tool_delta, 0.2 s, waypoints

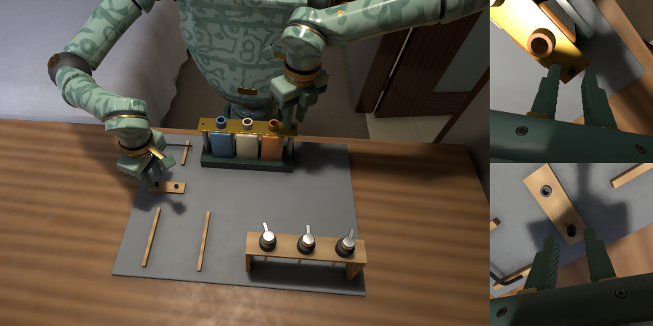R -230 640 409, -1 100 -1, -38 -1 -92, 28. L 103 525 492, 0 100 0, 87 0 49, 24. Base. Camera 695, -1 82 58, 100 1 0

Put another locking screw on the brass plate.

R501500509500501500500 L500500500500500500500 B500500500
